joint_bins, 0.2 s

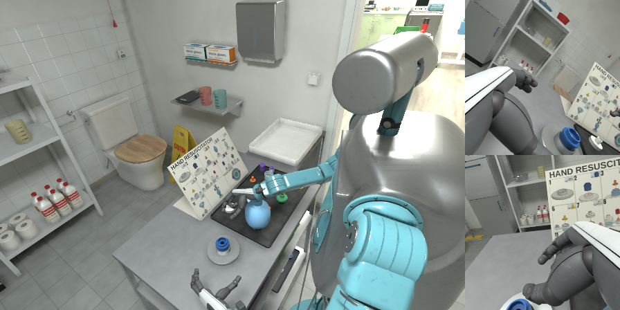R joints 8 24 -38 105 -9 -40 100, 473 -76 166, 36 69 -63, 89 -46 0, 22, tips 15 20 124, 15 72 125, 6 44 74. L joints 13 41 -56 76 24 31 97, 421 152 122, 19 -97 -17, -98 -19 0, 96, tips 15 25 115, 21 -119 116, 4 -120 117. Torso joints 422. Base. Camera 147 556 936, 34 -75 -57, -93 -37 -7

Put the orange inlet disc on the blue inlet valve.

119 147 141 145 132 120 137 47 128 130 128 128 126 128 128 128 128 128 128 128 129 128 128 128 255 128 128 128 128 128 128 128 128 128 128 128 128 128
